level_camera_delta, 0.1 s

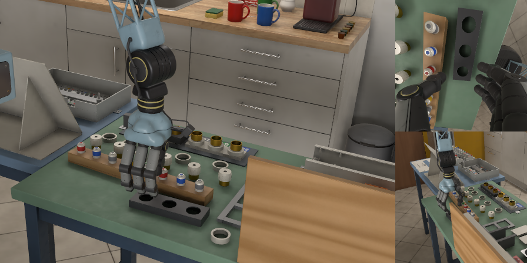R -78 665 1149, 0 100 0, -32 0 -95, 67, tips 0 -47 176, 30 44 178, 0 44 178, -30 44 178. Camera 742, 2 43 90, 100 -5 0

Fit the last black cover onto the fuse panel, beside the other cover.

R500508494499505500501t500499500i500500500m500500500r500500500
